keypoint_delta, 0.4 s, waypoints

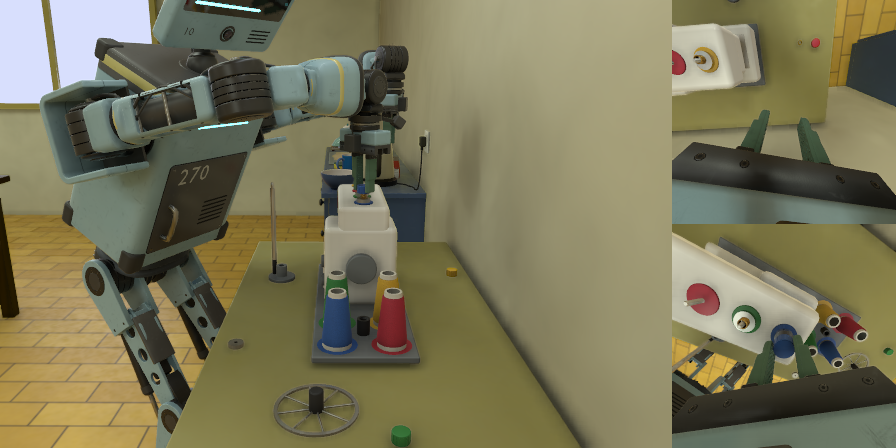R 62 234 1149, 0 100 0, 64 0 -77, 26. L 144 172 1465, 0 100 0, 29 0 96, 40. Base. Camera 517, 0 27 96, 100 0 0

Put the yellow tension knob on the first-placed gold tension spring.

R493477491491499507510499492 L535550476495500496502500503 B500500500
